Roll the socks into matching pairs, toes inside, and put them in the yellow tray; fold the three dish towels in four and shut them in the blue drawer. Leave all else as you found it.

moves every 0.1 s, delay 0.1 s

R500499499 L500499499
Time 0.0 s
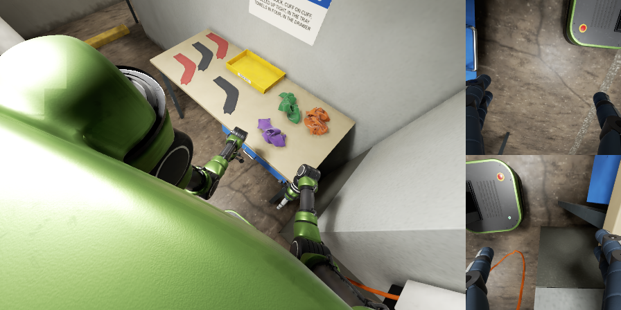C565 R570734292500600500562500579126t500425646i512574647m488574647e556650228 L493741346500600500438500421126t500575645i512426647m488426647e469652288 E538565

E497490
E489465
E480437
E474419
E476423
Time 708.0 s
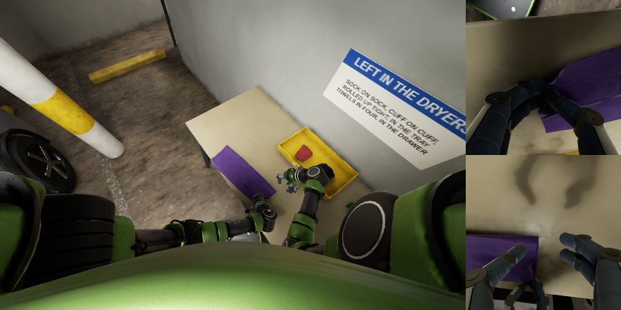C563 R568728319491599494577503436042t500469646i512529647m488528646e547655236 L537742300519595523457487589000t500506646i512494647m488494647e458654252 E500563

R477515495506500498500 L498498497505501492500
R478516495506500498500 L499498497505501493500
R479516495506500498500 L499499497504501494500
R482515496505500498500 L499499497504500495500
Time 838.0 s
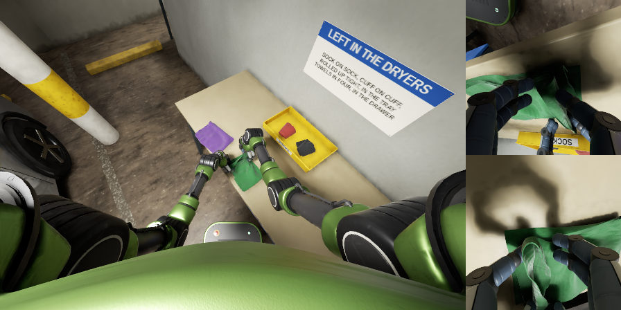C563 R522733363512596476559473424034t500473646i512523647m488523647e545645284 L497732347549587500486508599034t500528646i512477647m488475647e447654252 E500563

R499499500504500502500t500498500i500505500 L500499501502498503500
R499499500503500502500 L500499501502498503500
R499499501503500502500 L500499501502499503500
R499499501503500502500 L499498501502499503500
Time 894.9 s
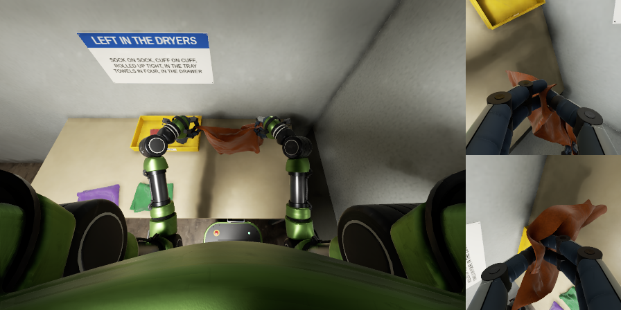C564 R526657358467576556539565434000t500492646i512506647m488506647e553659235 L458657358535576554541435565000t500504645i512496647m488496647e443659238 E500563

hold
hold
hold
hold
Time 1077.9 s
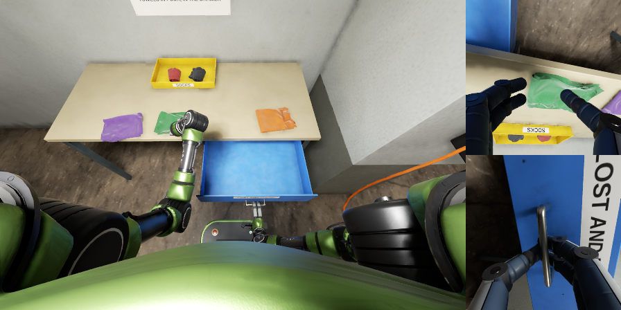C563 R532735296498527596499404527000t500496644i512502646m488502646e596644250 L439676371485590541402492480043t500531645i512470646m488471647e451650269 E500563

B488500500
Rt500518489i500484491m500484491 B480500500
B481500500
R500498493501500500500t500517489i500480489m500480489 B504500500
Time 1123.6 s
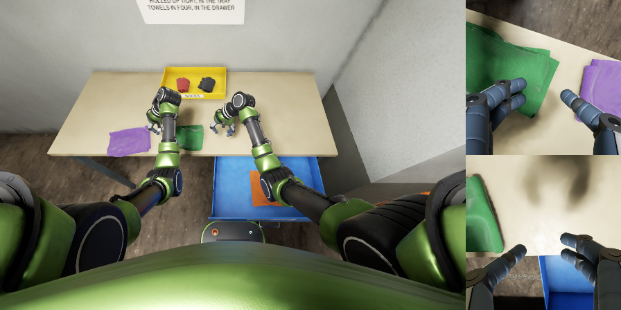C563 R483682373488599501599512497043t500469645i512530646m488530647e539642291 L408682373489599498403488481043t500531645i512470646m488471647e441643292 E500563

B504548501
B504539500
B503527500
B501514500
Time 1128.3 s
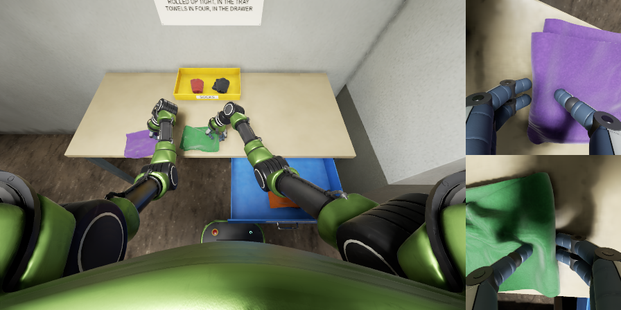C563 R474701379487599500599513501027t500478645i512522646m488522646e532634300 L400701377489599497404489476028t500522645i512477646m488477646e436638297 E500563

R498500499500500503500t500505500i500496500m500496500 L498499498499500502500t500495500i500504500m500504500
R498500499500500503500t500505500i500496500m500496500 L498499499499500502500t500495500i500504500m500504500
R498500499500500503500t500505500i500496500m500496500 L498499499499500503500t500495500i500504500m500504500
R498500499500500503500t500505500m500496500 L498499499t500495500i500504500m500504500
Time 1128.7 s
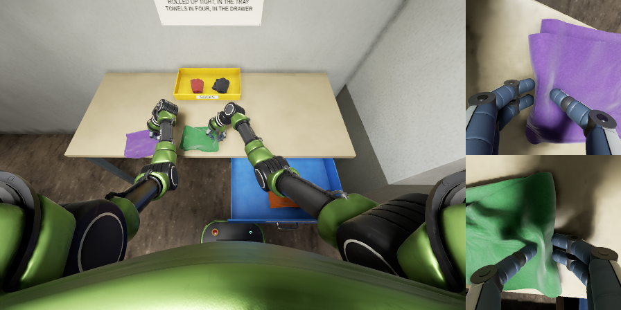C563 R474701379484599500599516501017t500484645i512518646m488517646e532634300 L399701377487599497404487476018t500516646i512481646m488482646e436638298 E500563

R498500499t500505500i500496501m500496501 L498499498500500502500t500495500i500504500m500504500
R498500498500500503500t500505500m500496501 L498500498500500502500t500495500i500504500m500504500
R498500498t500505500i500496500m500496500 L498500498500500502500t500494500i500504500m500505500
R498501498500500503500t500505500i500495500m500494500 L498500499500500502500t500494500i500505500m500505500
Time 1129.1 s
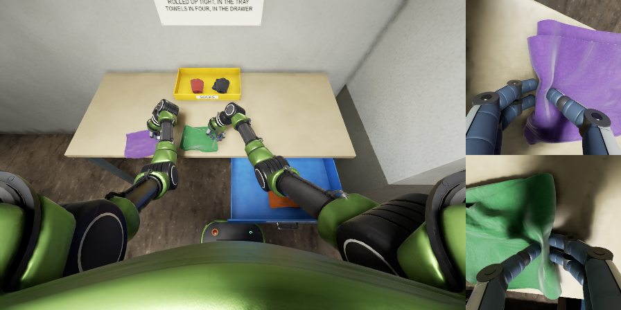C563 R473701379482598500598518501007t500489646i512514647m488513647e532634300 L398701377485599496404484476010t500512646i512484647m488485647e436638298 E500563

R498501499t500506500i500495500m500494500 Lt500499500i500506500m500506500
Rt500506500i500495500 L499501499t500500499m500506499
Rt500502499i500493499m500493499 Li500508499m500507499
Ri500492499m500497499 Lt500499499i500508499m500507499
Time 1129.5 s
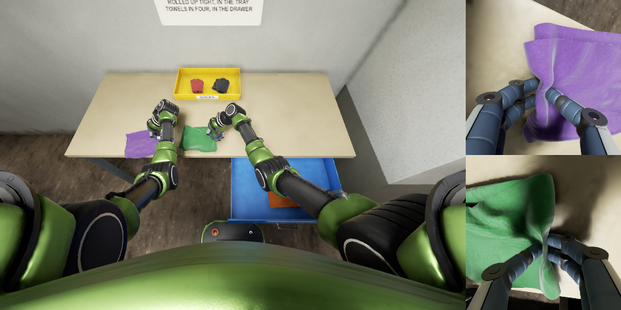C563 R472701380479598500598521501003t500491647i512512648m488511648e532634301 L397701377483598496404483476007t500511647i512486648m488488647e436638298 E500563

Li500507499
Ri500492499 Li500507499m500506499
Ri500492499 Li500507499m500506499
Ri500494499 Li500507499m500506499
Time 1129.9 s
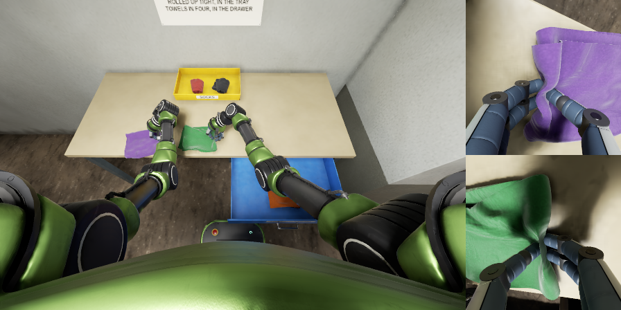C563 R472701380479598500598521501003t500489647i512508648m488510648e532634301 L397701377483598496404483476002t500512646i512492647m488493647e436638298 E500563

Rt500513494i500491495m500491496 Li500505499m500504499
Rt500521489i500485492m500484493 Lt500488495i500508496m500508496
Rt500527485i500480489m500479490 Lt500479490i500514492m500514492
Lt500474486i500519489m500519490
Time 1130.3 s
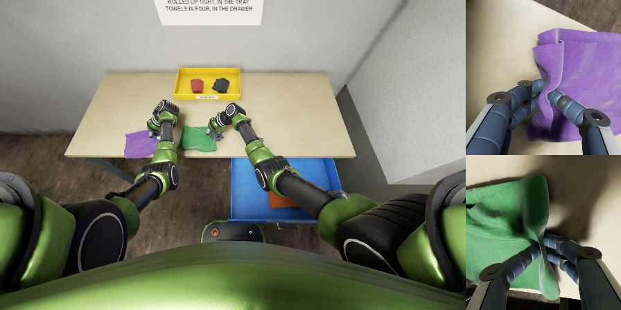C563 R472701380479598500598521501000t500491646i512507648m488510647e532634301 L397701377483598496404483476000t500512646i512495647m488495647e436638298 E500563

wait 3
R500499498 L500498499500500501500
R500496498500500501500 L500495499499500502500
R499492498 L500491499499500503500
R499488499500500502500 L500487499499500503500
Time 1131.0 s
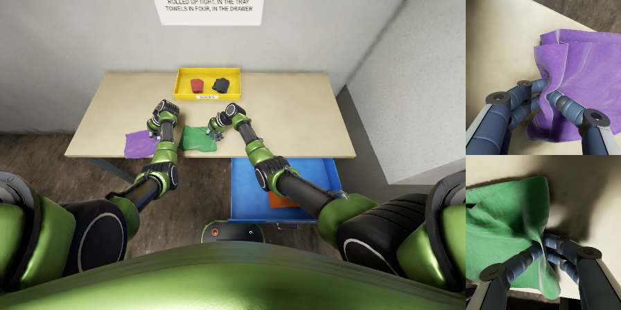C563 R472701379479598500598521501000t500492645i512507648m488510647e532634300 L397701377482598496405482476000t500511646i512495647m488495647e436638298 E500563

R499484499500499503500 L499484498499500504500
R498482499 L498482498499500505500
R498479499501500504500 L497480498500500505500
R497477499502500504500 L497478498502500505500
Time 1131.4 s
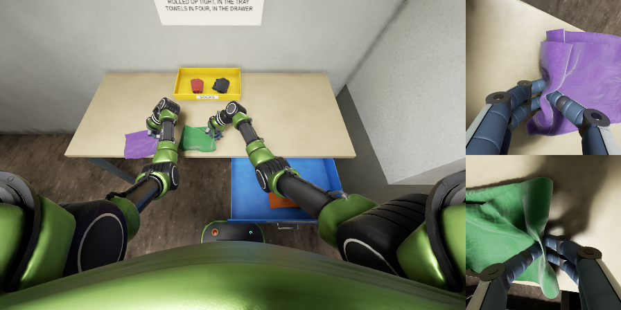C564 R473702374477597500597523500000t500491646i512507648m488509647e534640294 L398702372479598495405478477000t500511646i512495647m488496646e437644293 E500563

R496476498503500505500 L496475497503500505500
R496474498503500505500 L496474497504501505500
R495474498503500505500 L495473497505501505500
R495475499503500504500 L496475496504501505500
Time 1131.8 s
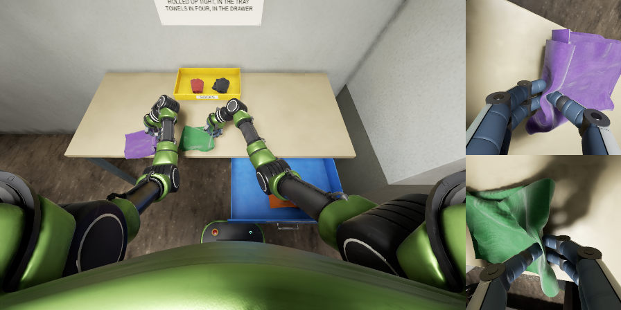C564 R471694374472596502596528501000t500491646i512507648m488509647e535642291 L396694371473596498406473477000t500511646i512495647m488496646e438646290 E500563

R496477499503500504500 L496477497504501504500
R496481499 L497481497503500503500
L498487498502500502500
R499493499501500501500
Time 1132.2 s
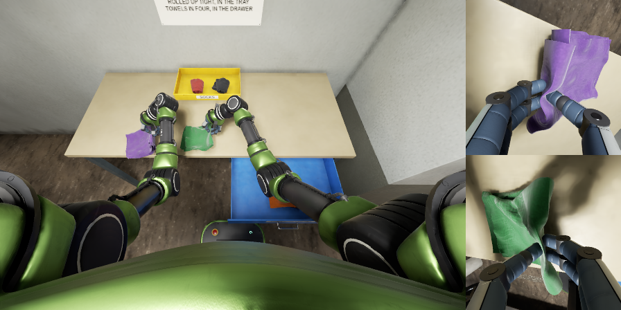C564 R469688374468595505595532502000t500491646i512507648m488509647e535643290 L395688371469595502407470477000t500511646i512495647m488496646e438647288 E500563

hold
hold
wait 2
R499495498501500501500 L499495499501500501500
R497491497502500502500 L497491498
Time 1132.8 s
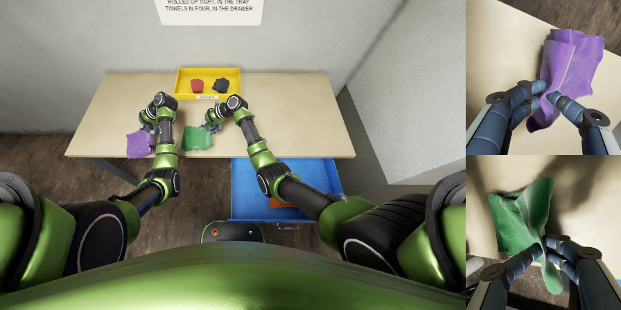C564 R469687374468595506595532502000t500491646i512507648m488509647e535643290 L395687371468595502408470476000t500511646i512495647m488496646e438647288 E500563

R494484496503500503500 L494484498502501503500
R492480495504500503500 L492479497503501503500
R491475495505501504500 L491475496504502504500
R490472494506501505500 L490472495504501505500
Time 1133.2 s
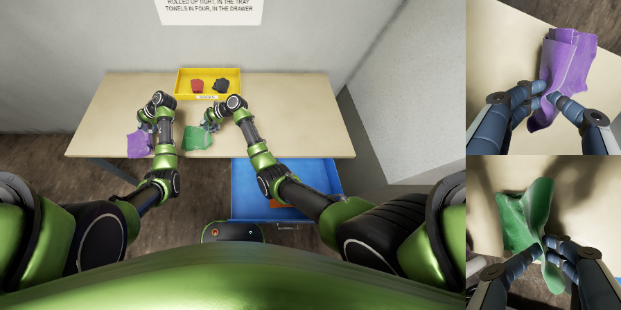C564 R467683373466594508594534503000t500491646i512507648m488509647e535644289 L393683371467594504408468476000t500511646i512495647m488496646e438647287 E500563

R490470494506501505500 L490471495504501505500
R490470493506501505500 L490470495504501505500
R490470493506501505500 L491470495504502505500
R491470493506501504500 L491469495504502505500
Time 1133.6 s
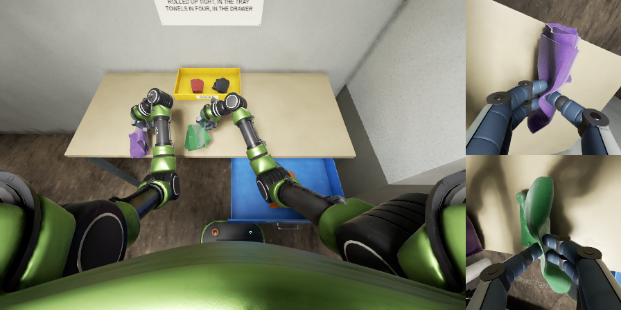C564 R464675372461591514592538504000t500491646i512507648m488509647e535646286 L390675370462592509409465476000t500509645i512496646m488496646e438648285 E500563

R491470492506501504500 L492469494505502504500
R492470491506502504500 L492469493505501504500
R493470490506502504500 L493469492504501504500
R493469490506502504500 L493469492504501504500
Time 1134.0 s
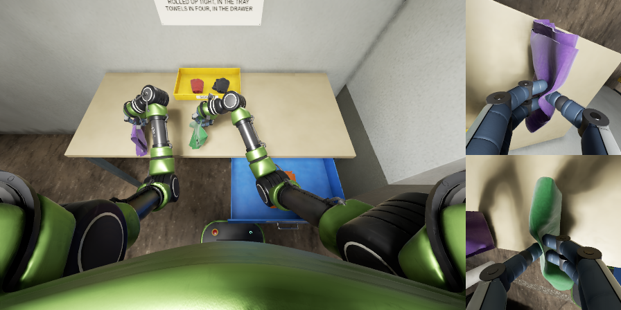C564 R461666370458588520591542505000t500491646i512507648m488509647e535647284 L387666369458590514410462476000t500509645i512496646m488496646e438649283 E500563

R494470491506501503500 L494470492504501503500
R494472491505501503500 L495472493504501503500
R496477492504501502500 L496476494503501502500
R497481493503501502500 L497481495502501502500
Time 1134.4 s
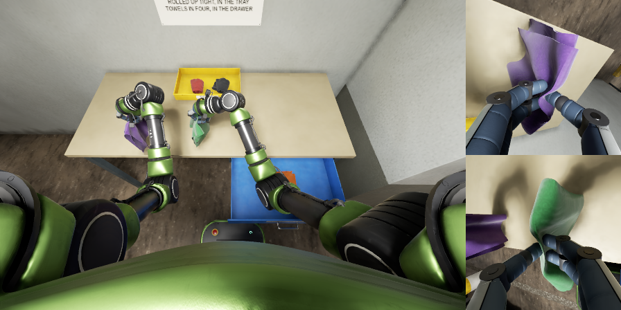C564 R458657368455585527589545507000t500491646i512507648m488509647e534648281 L384657367456588518412460476000t500509645i512496646m488496646e437650283 E500563

R499488495
L500493497
R500497498501500501500
hold
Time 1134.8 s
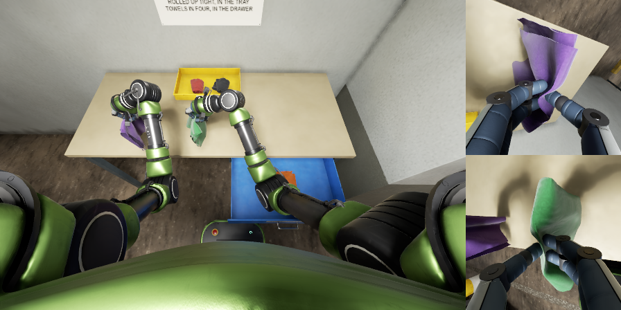C564 R457652366454584529589546507000t500491646i512507648m488509647e534649281 L383652366454587520412459476000t500509645i512496646m488496646e437650282 E500563

hold
hold
hold
hold
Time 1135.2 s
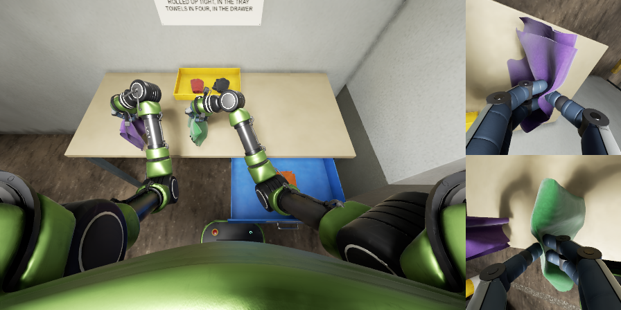C564 R457652366454584529588546507000t500491646i512507648m488509647e534649280 L383652365454587520412459476000t500509645i512496646m488496646e437650282 E500563

R502499499
R502498499
hold
hold
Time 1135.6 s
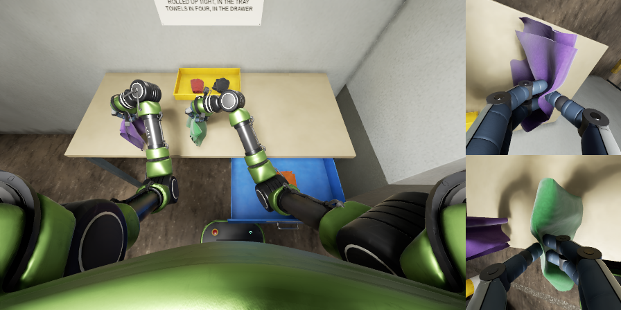C564 R457652366454584529588546507000t500491646i512507648m488509647e534649280 L383652365454587520412459476000t500509645i512496646m488496646e437650282 E500563

hold
hold
hold
hold
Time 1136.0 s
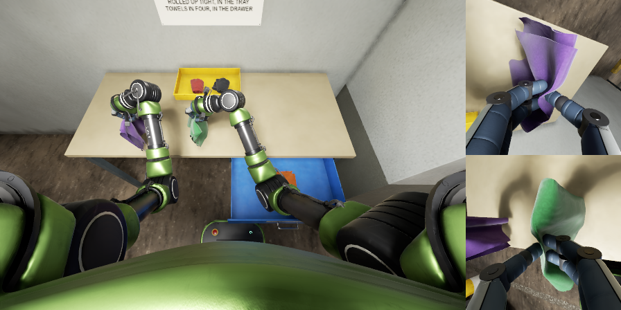C564 R457652366454584529588546507000t500491646i512507648m488509647e534649280 L383652365454587520412459476000t500509645i512496646m488496646e437650282 E500563

hold
hold
hold
hold
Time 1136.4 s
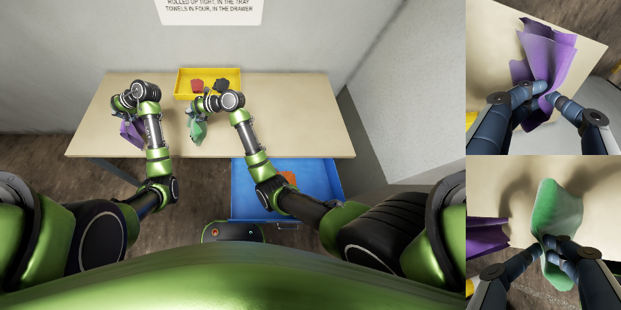C564 R457652366454584529588546507000t500491646i512507648m488509647e534649280 L383652365454587520412459476000t500509645i512496646m488496646e437650282 E500563

hold
hold
hold
hold
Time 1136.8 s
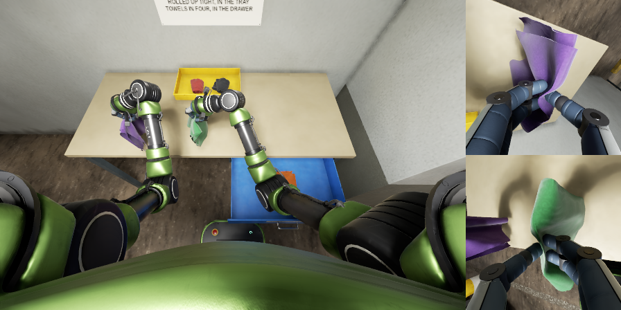C564 R457652366454584529588546507000t500491646i512507648m488509647e534649280 L383652365454587520412459476000t500509645i512496646m488496646e437650282 E500563

hold
hold
hold
hold
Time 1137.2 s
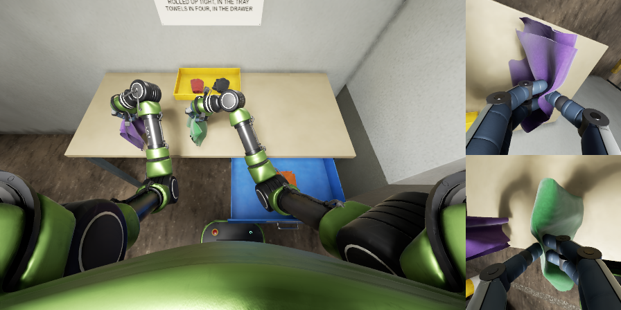C564 R457652366454584529588546507000t500491646i512507648m488509647e534649280 L383652365454587520412459476000t500509645i512496646m488496646e437650282 E500563

hold
hold
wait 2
R505498498500501500500 L504498498501502501500
R510496497500503500500 L508496497501503501500
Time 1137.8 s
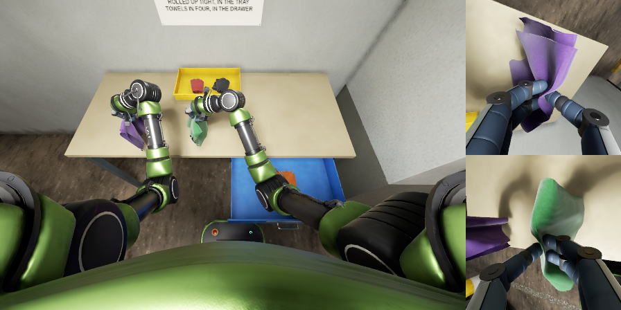C564 R457652366454584529588546507000t500491646i512507648m488509647e534649280 L383652365454587520412459476000t500509645i512496646m488496646e437650282 E500563

R516494496500504501500 L513495496500505501500
R521491495500506501500 L518494495500506501500
R526490495499507502500 L522494493499508502500
R530490495499508502500 L526493492499509502500
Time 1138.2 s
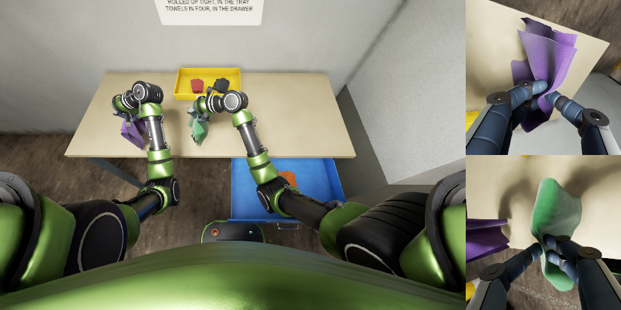C564 R461651366455584531588547504000t500491646i512507648m488509647e536650279 L386651365454586522411459479000t500509645i512496646m488496646e438651280 E500563

R533491494499508502500 L528493492499509502500
R535492493499508502500 L530494492499509502500
R536493493499509502500 L531495492499510502500
R537495493499509502500 L532496491499511502500
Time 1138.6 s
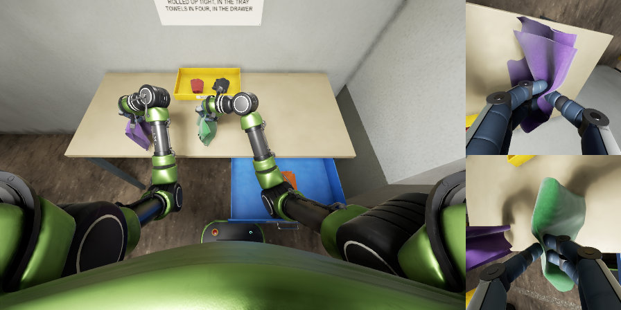C563 R469642370455583533587548497000t500491646i512507648m488509647e539647281 L393644368455586525411457487000t500509645i512496646m488496646e441647281 E500563

R539496493499511502500 L533498491499512502500
R541497493499511502500 L535498490499513503500
R544497492499512502500 L537498490499514503500
R546498492499512502500 L539498489499514503500
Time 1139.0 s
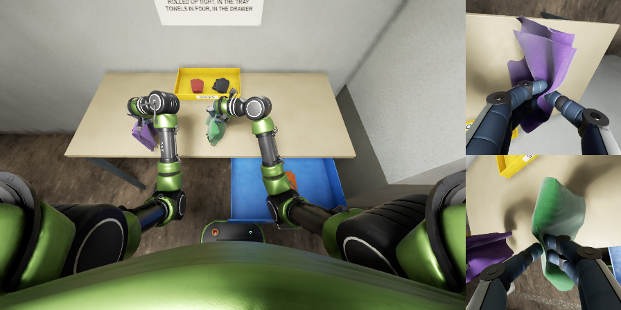C563 R481641368457582537585550487000t500491646i512507648m488509647e544649275 L403643366456585530411454499000t500509645i512496646m488496646e443650276 E500563

R548498491499513503500 L540498489499514503500
R549498492499513503500 L541499489499514502500
R550498491499513503500 L542499488499514502500
R550499491499513502500 L543499488499514502500
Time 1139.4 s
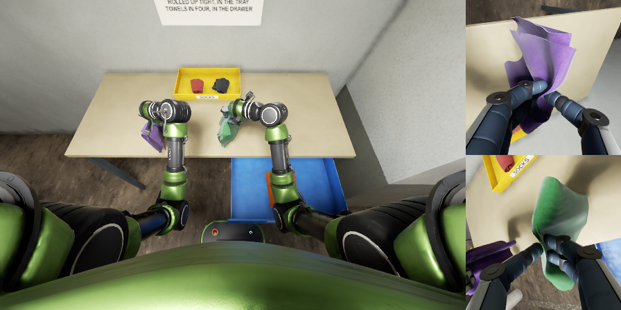C563 R495640366460582542581553475000t500491646i512507648m488509647e549652268 L415643363458584535414451513000t500509645i512496646m488496646e446652269 E500563

R551499491499513502500 L544499488499514503500
R552499491499513502500 L544499488499514503500
R552499491499512502500 L544499488499515503500
R552499491499512502500 L544499488498515503500
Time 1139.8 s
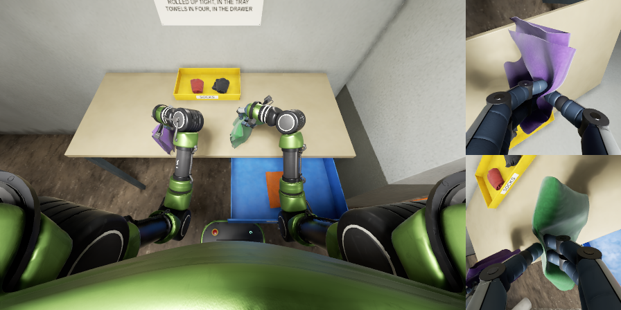C563 R511640364464581546576554464000t500491646i512507648m488509647e552653261 L428642360461583540418449526000t500509645i512496646m488496646e447653263 E500563

R552499491499512503500 L544499488498515503500
R551499491498513503500 L543500488498514503500
R550499491498513503500 L542500489499514502500
R549499491498513502500 L541500489499514502500
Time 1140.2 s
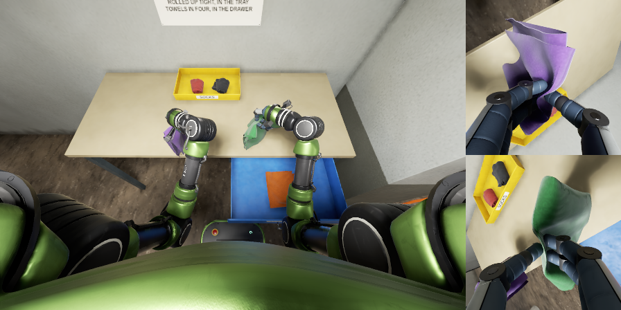C563 R527640362467581549569556454000t500491646i512507648m488509647e554654255 L442642357465582544425447539000t500509645i512496646m488496646e448654258 E500563

R548499492499513502500 L541500489499514502500
R548500492499512502500 L541500489499514502500
R548500492499512502500 L541500489499514502500
R548500491499512502500 L540500489499514502500
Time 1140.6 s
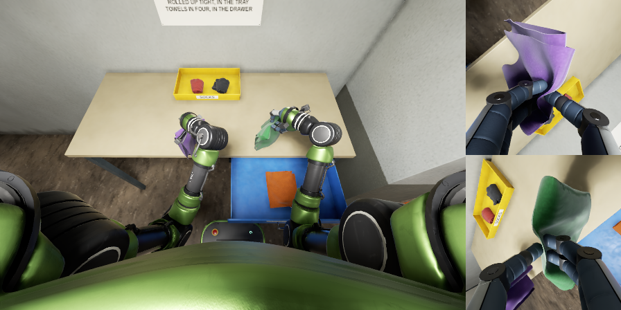C563 R541640358472581552560557444000t500491646i512507648m488509647e553655249 L454643352470582548433446551000t500509645i512496646m488496646e447654254 E500563

R548500491499512502500 L540501489499513503500
R548500491499512502500 L540501489499513503500
R548500491499512502500 L541501489499513503500
R548500492499512502500 L541501489499514502500
